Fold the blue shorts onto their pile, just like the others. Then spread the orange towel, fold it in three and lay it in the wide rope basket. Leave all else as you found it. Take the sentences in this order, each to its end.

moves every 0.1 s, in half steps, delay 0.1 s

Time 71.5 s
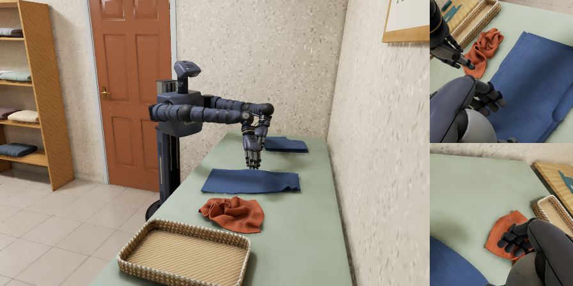C519 R544638569500600500520500402057t515511624i521583625m504582625r487583621l473585609e461590616 L553638622500600500547500588047t515484625i521423625m504422625r487422622l472420609e552606718

hold
L500500500
R498506499 L499506502
R496520500 L496520502
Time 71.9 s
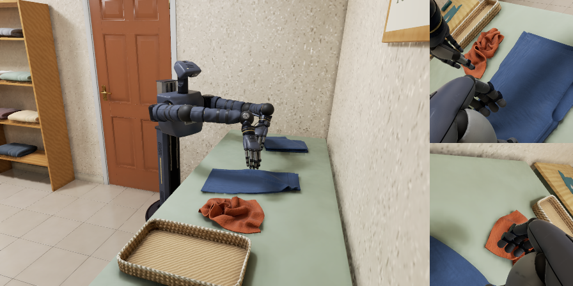C519 R544638568500600500520500402057t515511624i521583625m504582625r487583621l473585609e461590616 L553638622500600500547500588047t515484625i521423625m504422625r487422622l472420609e552606718

R494534499502500501500 L496534502497500501500
R493546496504500500500 L496546502496500502500
R491552495 L495554504496500502500
R489558496502500501500 L494558506496500502500
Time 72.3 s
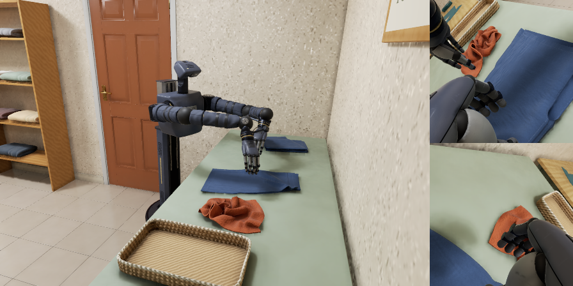C519 R543646568500600502520502402057t515511624i521583625m504582625r487583621l473585609e460594615 L552646623499600498547502588047t515484625i521423625m504422625r487422622l472420609e553611720

R488556497503500502500 L493558505496500502500
R489556498 L493556505496500502500
R492550498503500499500 L495550504496500502500
R492542498e498514496 L495542504e502520513
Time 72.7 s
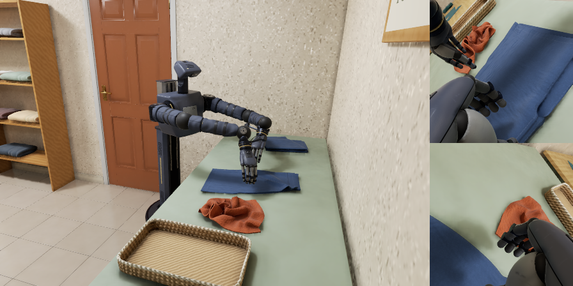C519 R540658568499600504520504402057t515511624i521583625m504582625r487583621l473585609e458600613 L551658624497600495547505588047t515484625i521423625m504422625r487422622l472420609e554619723

R494528499503500499500 L496530502497500501500
R497512501
hold
hold
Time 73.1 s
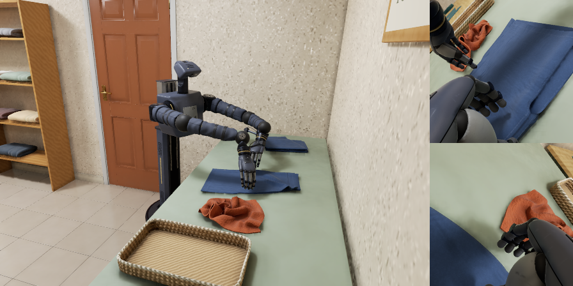C519 R539663567499600505520506402057t515511624i521583625m504582625r487583621l473585609e457602612 L550663624497600494547507588047t515484625i521423625m504422625r487422622l472420609e554622724

hold
R500506500 L500506500
R500512500 L500514500
R500518500 L500520500
R500522500 L500522500
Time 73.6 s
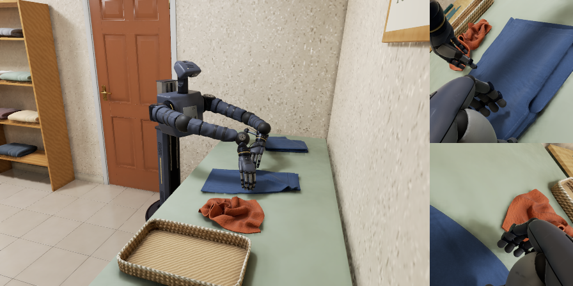C519 R539665567499600505520506402057t515511624i521583625m504582625r487583621l473585609e458603612 L550665624497600494547507588047t515484625i521423625m504422625r487422622l472420609e554623724

R500524500 L498524499
R500524500 L498522499
R500520500 L500520500
R498516499 L500516500
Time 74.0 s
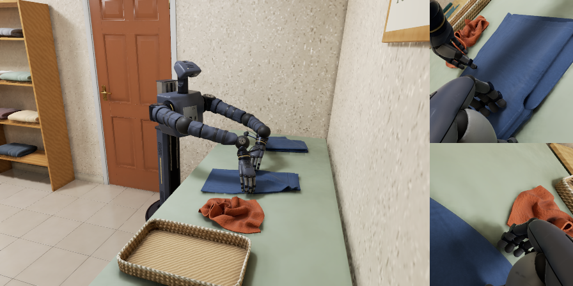C519 R540670567499600505520506402057t515511624i521583625m504582625r487583621l473585609e458605613 L550670624497600494547507588047t515484625i521423625m504422625r487422622l472420609e553626724

hold
L498502499
hold
hold
R500502500 L500502500
